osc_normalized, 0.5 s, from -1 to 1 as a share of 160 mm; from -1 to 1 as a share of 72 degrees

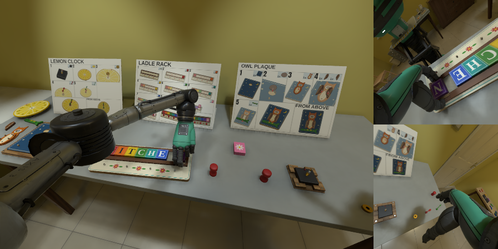R 421 -411 270, -1 0 -100, 69 -72 -1, 96, tips 15 -12 123, 21 106 124, 4 106 125, -13 107 122, -28 104 102. L 512 127 33, -1 0 -100, 100 6 -1, 57, tips 15 -10 124, 24 -81 125, 6 -83 125, -10 -41 62, -22 -40 57. Base. Head 11 32. Camera 149 18 494, 75 17 -63, 20 -98 -3

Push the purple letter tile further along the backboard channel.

[0.000, 0.000, 0.000, 0.000, 0.000, 0.000, -1.00, 0.000, 0.000, 0.000, 0.000, 0.000, 0.000, 0.000, 0.000, 0.000, 0.000, 0.000, 0.000, 0.000, 0.000, 0.000, -0.106, -0.218, 0.044, 0.006, 0.004, 0.011, -0.20, -0.001, -0.010, 0.000, 0.000, 0.008, 0.000, 0.000, 0.013, 0.000, 0.001, 0.000, 0.017, -0.004, -0.001, 0.006, 0.000, 0.000, 0.000, 0.000, 0.000]
